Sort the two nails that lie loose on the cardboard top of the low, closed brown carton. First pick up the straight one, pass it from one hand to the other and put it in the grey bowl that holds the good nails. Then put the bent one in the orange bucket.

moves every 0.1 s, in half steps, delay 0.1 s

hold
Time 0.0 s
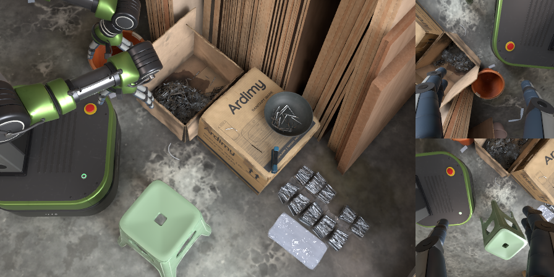C569 R457762383500600500600500503126t500425646i512574647m488574647e406684336 L440781432500600500400500497126t500575645i512426647m488426647e381685438

R499500498
hold
hold
L499498498
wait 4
R503496500502500499500t500501500i500499500m500499500 L504500499499502498500t500499500i500501500m500501500
R528488500511504494500t500509500i500491500m500491500 L529500492495512494500t500491500i500509500m500509500
R558478500520508487500t500512500i500488500m500488500 L562502484489524486500t500488500i500512500m500512500
R595466494533514477500t500511500i500489500m500489500 L600500472484540477500t500489500i500511500m500511500
R617456486538516470500t500510499i500490499m500490499 L627496463480552472500t500489500i500511500m500511500
R628444475538516465500t500511500i500489500m500489500 L640488455478562469500t500489500i500511500m500511500
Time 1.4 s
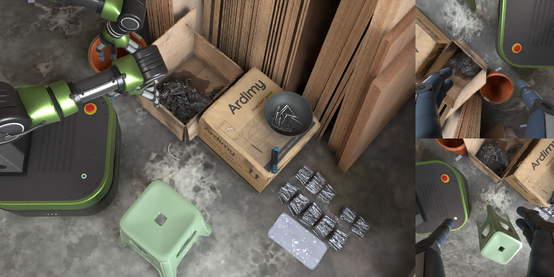C569 R468758383509599513600491497107t500437646i512561647m488561647e407684334 L452781429508599492401509513108t500563646i512438647m488438647e390685437

R629438464536516461500t500511500i500489500m500489500 L644482452480566468500t500489500i500511500m500511500
R624432453532516460500t500512500i500488500m500488500 L640476451482570468500t500489500i500511500m500511500
R617430445529516459500t500511500i500489500m500489500 L634470450485572471500t500489498i500511497m500511497
R610426436523514459500t500511500i500489500m500489500 L625464449489572473500t500489494i500511493m500511493
R605424430520514458500t500511500i500488500m500488500 L620460448492574473500t500488488i500512487m500512487
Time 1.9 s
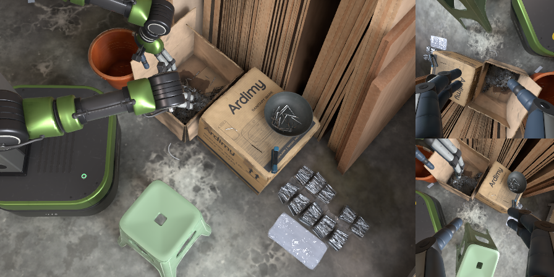C569 R494746375535588533593469482077t500452646i512546647m488546647e408684331 L480778419520594472421532552078t500548646i512453646m488453646e405684435

R597422420516514456500t500512500i500488500m500488500 L614456448494574474500t500488485i500512486m500512486
R591420415514514456500t500512500i500488500m500488500 L608452450496576475500t500489489i500511490m500511490
R580416408509514457500t500512500i500488500m500488500 L604450454500574477500t500489494i500511495m500511495
R575414405506514457500t500513500i500488500m500488500 L600446456503576478500t500490498i500510499m500510499
R566414399504514456500 L594444458505576478500t500499498i500504499m500504499
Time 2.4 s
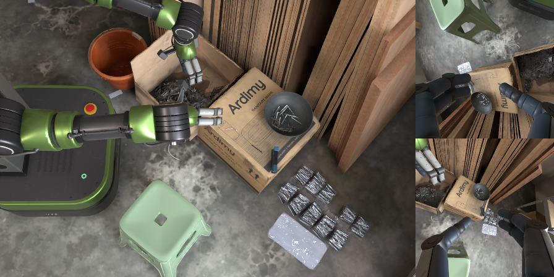C569 R516728358564567538577445468043t500469646i512530647m488530647e408684327 L505768407516589457468546583041t500530630i512472631m488472631e423679431

R560414396502514458500t500507498i500494499m500494499 L590442459508576478500t500494497i500507498m500507498
R549412392499514457500t500503500i500497500m500497500 L587440464512574480500t500498500i500501500m500501500
R543410390498514458500t500506499i500496499m500496499 L585436466515574480500t500492498i500505499m500505499
R533408387495514458500t500513496i500490497m500490497 L583432470518574481500t500499502i500500501m500500501
R526408385492514461500t500503499i500497499m500497499 L583430473519574479500t500498500i500503500m500503500
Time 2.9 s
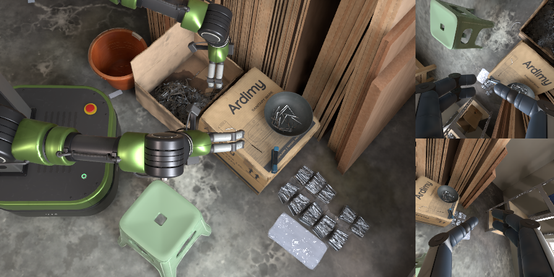C569 R531707332586540530550423460021t500482645i512519646m488519646e407684324 L527755398503591458531539586024t500521628i512480630m488480630e442669424

R518408384489516460500t500507497i500493498m500493498 L583426475522572480500t500502502i500499501m500499501
R510408384487516462500t500494503i500503502m500503502 L582424478525572480500t500501501
R500406385485516461500 L581420479529570479500
R493406385483516462500 L582416481532568480500
R485406384481518464500 L582412481535568480500i500499500m500499500
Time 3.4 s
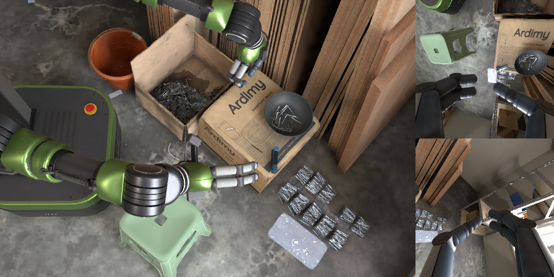C569 R534688309597518519524410463014t500484645i512516646m488516646e406684322 L544740393497596473574520564025t500522629i512480630m488480630e452660419

R479408389480518465500 L582408484535566480500
R475418405481516469500t500499500 L573416486533556481500
R476434425483512475500 L558428490528544483500
R484458454490508485500 L533454494517528489500
R491480479 L514476499
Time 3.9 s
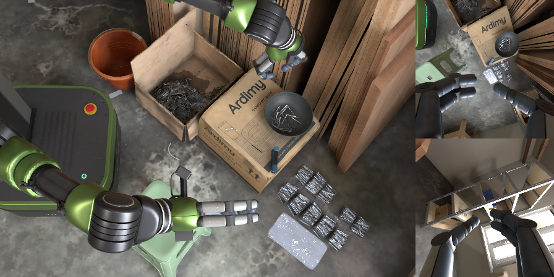C569 R530669286600496507498403475019t500482646i512517647m488517647e405684320 L561722389504600498596496526026t500522629i512479631m488479631e461648413

hold
hold
hold
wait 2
R497496502 L495498504
R495496504 L494496505
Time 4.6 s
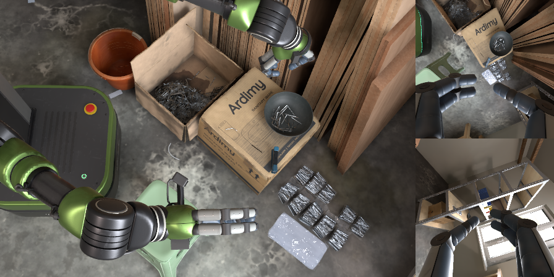C569 R529667283600493505494403477019t500481646i512517647m488517647e405684319 L563720389507600501598493520026t500522629i512479631m488479631e462647412

hold
hold
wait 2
R498496501
Re506506498 Le502504499
Re508516497 L497496502e500516500
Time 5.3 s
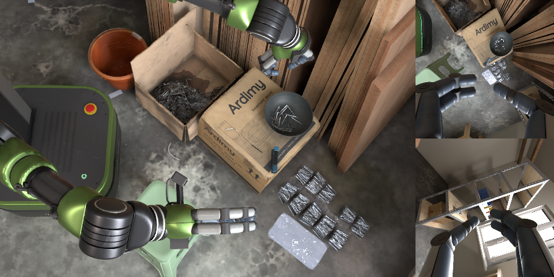C569 R529667283600493505494403477019t500481646i512517647m488517647e404684320 L563720389507600501598493520026t500522629i512479631m488479631e461648413

Re511526494 Le498530501
Re514534492 Le498540501
Re517540489 Le498546501
Re520542489 Le500548500
Re521544488 Le500546500
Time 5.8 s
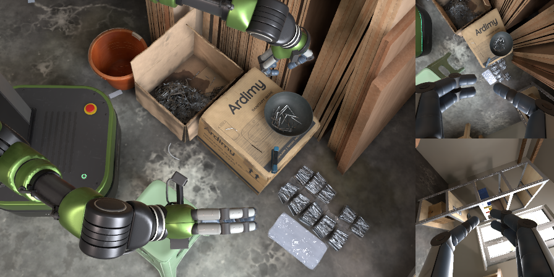C569 R529667283600493505494403477019t500481646i512517647m488517647e406690318 L563720390507600501598493520026t500522629i512479631m488479631e460655413

Re521542488 Le502544499
Re520538489 Le503538498
Re517532489 Le504530499
R498498504e512524493 L498500501e504520499
Re509514495 Le504510499
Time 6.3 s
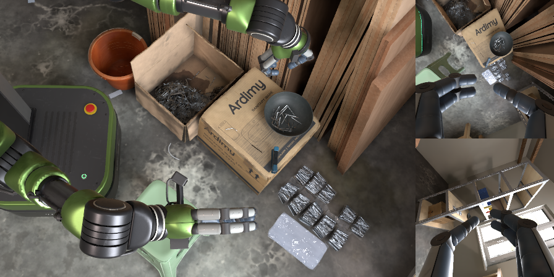C569 R529666283600493505494403477019t500481646i512517647m488517647e410698316 L563719390507600501598493520026t500522629i512479631m488479631e460665413

hold
R498498501
hold
hold
R497502502 L497502502
R497514502e500516500 L497514502e503512500
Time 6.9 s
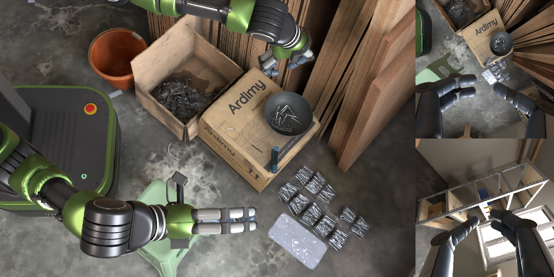C569 R529667283600493505494403477019t500481646i512517647m488517647e411700315 L563720389507600501598493520026t500522629i512479631m488479631e460667413

R497532502e500534500 L497532502e504530499
R498550501e500548500 L498550501e504544499
R498560501e497554502 L498558501e504548499
R498558501e497552502 L498558501e503548498
R498554501e498552501 L498554501e502548499
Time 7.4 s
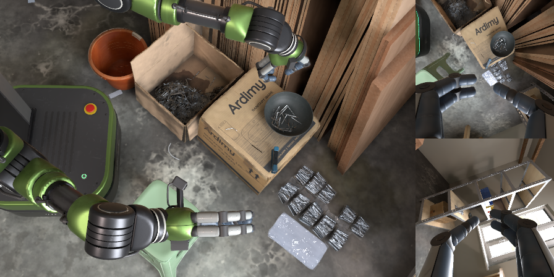C569 R529676283600493505494403477019t500481646i512517647m488517647e411707316 L563729389506600501598493520026t500522629i512479631m488479631e460674413

R498548501e502550499 L498550501e502548499
R498546501e502550499 L498546501e503548500
R498544501e502550499 L498544501e503546500
R498538501e506548498 L497538502e503546500
Re508536497 L497524502e503534500
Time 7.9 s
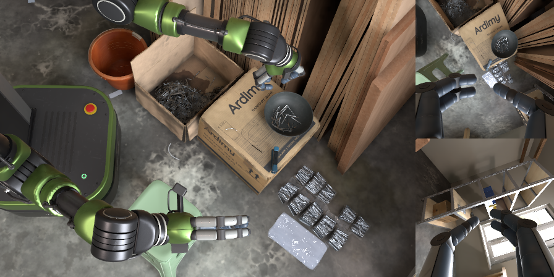C569 R529687283600493505494403477019t500481646i512517647m488517647e410718316 L563740389507600501598493520026t500522629i512479631m488479631e460685413

R497508502
hold
hold
hold
hold
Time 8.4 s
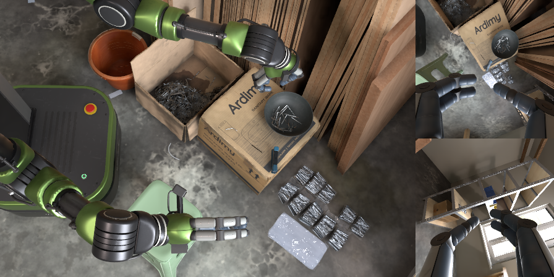C569 R529689283600493505494403477019t500481646i512517647m488517647e411723315 L563742390507600501598493520026t500522629i512479631m488479631e460690413

hold
R498500501 L498500501
R498506501e502510499 L498506501e504504499
R498514501e502518499 L498514501e504514499
R498524501e502528499 L498524501e504524499
R498530501e502534499 L498530501e503530498
R498538501e502542499 L498538501e502538499
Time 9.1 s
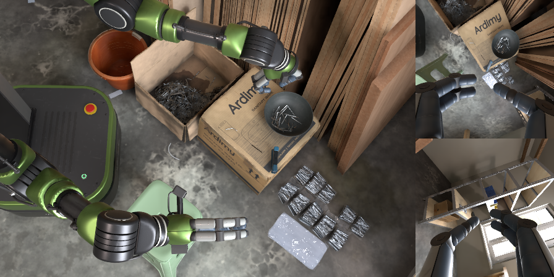C569 R529692283600493505494403477019t500481646i512517647m488517647e411725315 L563744390507600501598493520026t500522629i512479631m488479631e460692413

R498546501e500548500 L498546501e502544499
R498554501e498552501 L498556501e502548499
R500562503e495552504 L498562501e502548499
R498556504e497552502 L498558501e502548499
R497552502e498552501 L498552501e502548499
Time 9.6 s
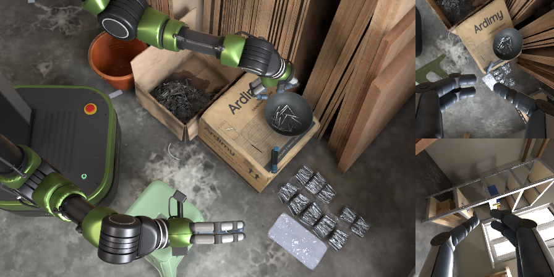C569 R529703283600493505494403477019t500481646i512517647m488517647e411735315 L563756389507600501598493520026t500522629i512479631m488479631e460702413

R498548501e500552500 L498548501e502548499
R498548501e502550499 L498548501e502548499
R498548501e500550500 L498548501e502548499
R498550501e500550500 L498550501e502548499
R498548501e500550500 L498548501e502548499
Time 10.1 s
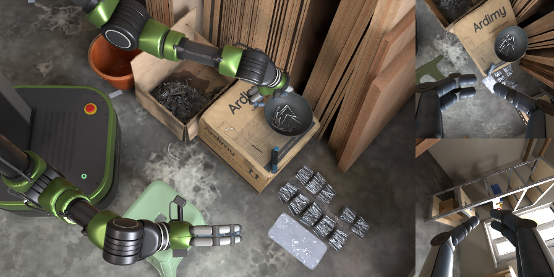C569 R529714283600493505494403477019t500481646i512517647m488517647e410746316 L563767389507600501598493520026t500522629i512479631m488479631e460713413

R498550501e500550500 L497550502e502548499
R498548501e500550500 L498548501e502546499
R498546501e500550500 L498548501e502546499
R498546501e502550499 L498546501e503546500
R498546501e502550499 L498546501e502548499
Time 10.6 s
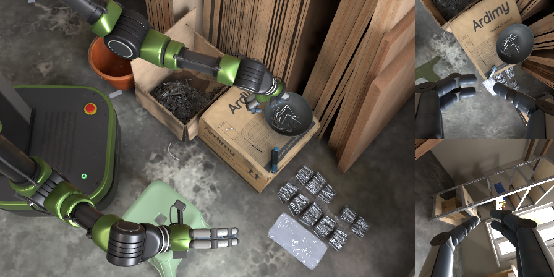C569 R529727283600493505494403477019t500481646i512517647m488517647e410759316 L563779389507600501598493520026t500522629i512479631m488479631e460726413

R498546501e502550499 L498546501e502548499
R498546501e502550499 L498546501e502548499
R498548501e500550500 L498550501e502548499
R498550501e500550500 L498550501e502548499
R498550501e500550500 L498550501e502548499
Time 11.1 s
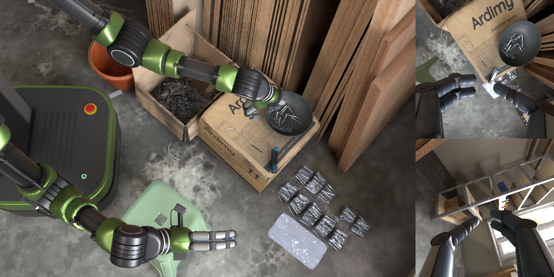C569 R529736283600493505494403477019t500481646i512517647m488517647e411768316 L563789389507600501598493520026t500522629i512479631m488479631e460735413

R498548501e500550500 L498546501e502548499
R498546501e500550500 L498546501e502546499
R498546501e500550500 L498546501e502546499
R498544501e502550499 L498546501e502546499
R498548501e500550500 L498548501e502548499
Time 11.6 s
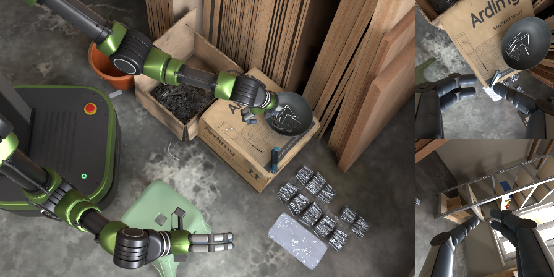C569 R529747283600493505494403477019t500481646i512517647m488517647e410779316 L563800390507600501598493520026t500522629i512479631m488479631e460746413

R498546501e500550500 L498546501e502548499
R498548501e500550500 L498548501e502546499
R498546501e500550500 L498546501e502546499
R498546501e500550500 L498548501e502546499
R498546501e500550500 L498546501e502546499
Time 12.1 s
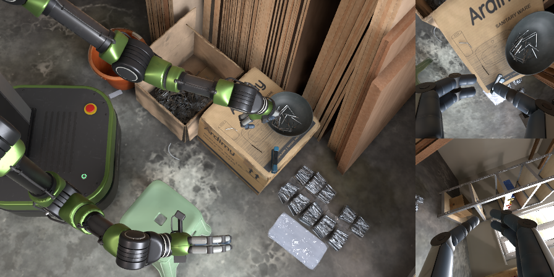C569 R529758283600493505494403477019t500481646i512517647m488517647e410790316 L563811390507600501598493520026t500522629i512479631m488479631e460757413

R498546501e500550500 L498546501e502546499
R498548501e500550500 L498548501e502546499
R498548501e500550500 L498548501e502546499
R498546501e500550500 L500548500e502546499
R498546501e502550499 L500546500e502546499
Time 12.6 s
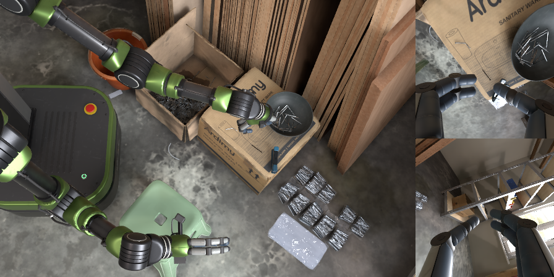C569 R529769283600493505494403477019t500481646i512517647m488517647e410801316 L563822390507600501598493520026t500522629i512479631m488479631e460767413

R498546501e502550499 L500546500e502548499
R501546502e502550499 L498546501e502548499
R501542502e503550498 L498544501e502548499
R498536501e506548498 L498538501e502548499
R498528501e505542496 L498530501e502540499
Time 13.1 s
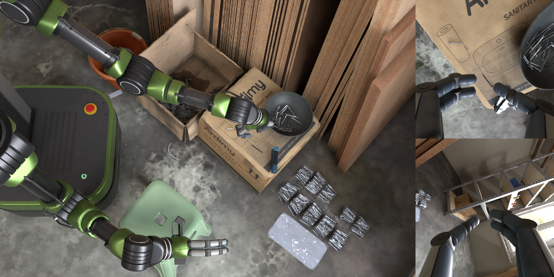C569 R529779283600493505494403477019t500481646i512517647m488517647e411812316 L563832390507600501598493520026t500522629i512479631m488479631e460778413

R498520501e503530498 L498520501e502528499
R498512501e502516499 L498512501e502514499
hold
hold
hold
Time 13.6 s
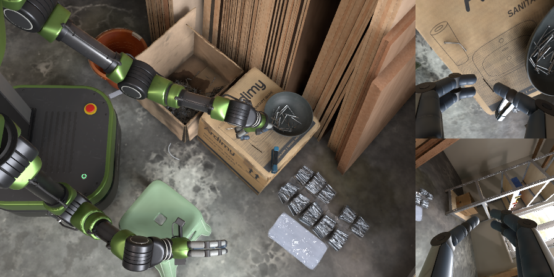C569 R529784283600493505494403477019t500481646i512517647m488517647e411818315 L563837390507600501598493520026t500522629i512479631m488479631e460784413

L504514489t500501500i500499500m500499500
L507530477
L512548467
L512554467
L510550477
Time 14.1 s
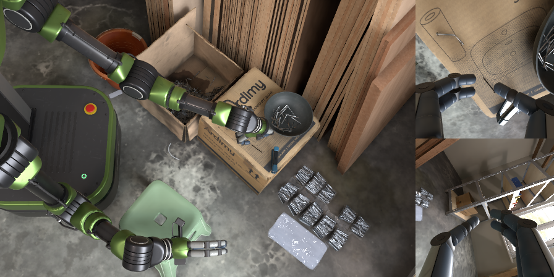C569 R529784283600493505494403477019t500481646i512517647m488517647e411818315 L564843386506600501598493520028t500523630i512478631m488478631e462781411

L503538488
L500522497
hold
L498500501
hold
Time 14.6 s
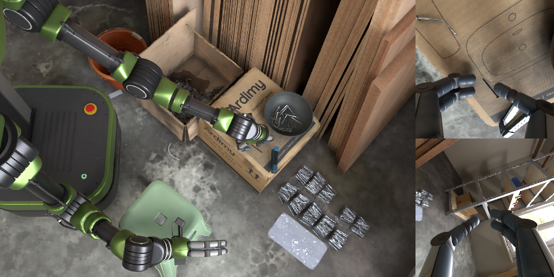C569 R529784283600493505494403477019t500481646i512517647m488517647e411818315 L565849383507600501598493520028t500523630i512478631m488478631e466774409

hold
hold
L500500500
L502502499
L500504497
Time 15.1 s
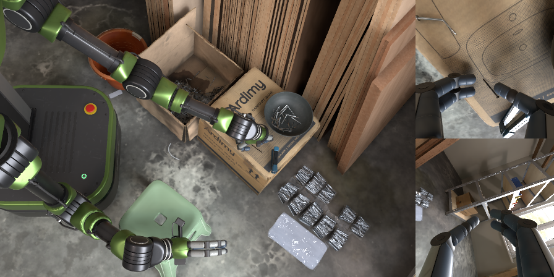C569 R529784283600493505494403477019t500481646i512517647m488517647e411818315 L565850383507600501598493520028t500523630i512478631m488478631e466774408

L500504497
L499508498
L498508501
L498506501
L498506501
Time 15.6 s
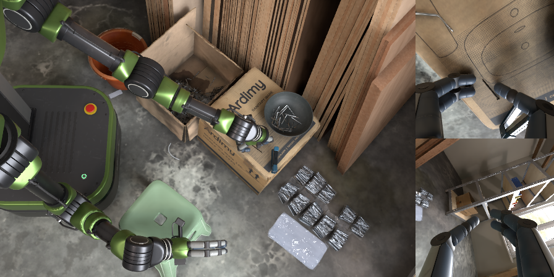C569 R529784283600493505494403477019t500481646i512517647m488517647e411818315 L566851383507600501598493520028t500523630i512478630m488478630e467771408

hold
hold
Li500499501m500499501
hold
hold
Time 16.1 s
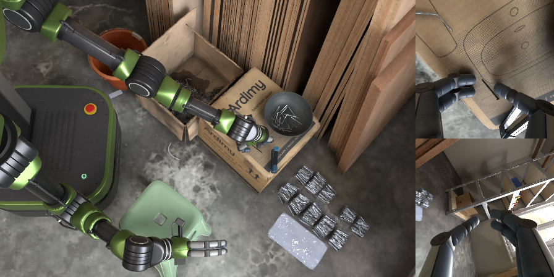C569 R529784283600493505494403477019t500481646i512517647m488517647e411818315 L566851383507600501598493520028t500523630i512478630m488478630e469768407

L496504501502498499500t500495500i500504501m500504501
hold
Lt500495500i500504501m500504501
L495504504500500500500t500495500i500504501m500504501
Lt500495500i500504501m500504501
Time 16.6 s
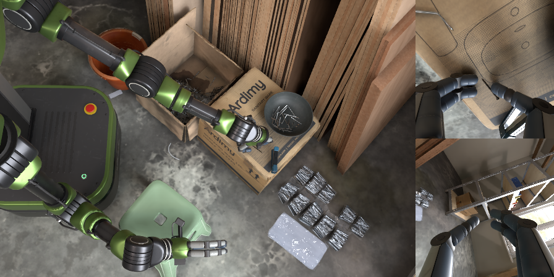C569 R529784283600493505494403477019t500481646i512517647m488517647e411818315 L566851382507600502598493521019t500518630i512482630m488482630e469768407

Lt500495500i500504501m500504501
Lt500495500i500505500m500505500
Lt500495500i500505500m500505500
L497506502t500495500i500505500m500505500
Lt500495500i500504500m500504500
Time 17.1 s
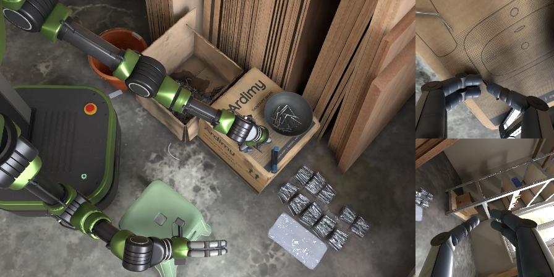C569 R529784283600493505494403477019t500481646i512517647m488517647e411818315 L566851383507600502598493521005t500511629i512488630m488488630e469768407

Lt500496501i500504501m500504501
R500498500 L494506502t500497501i500504501m500504501
Li500504501m500504501
L494508502t500499499i500501499m500501499
Lt500497498i500502498m500502498
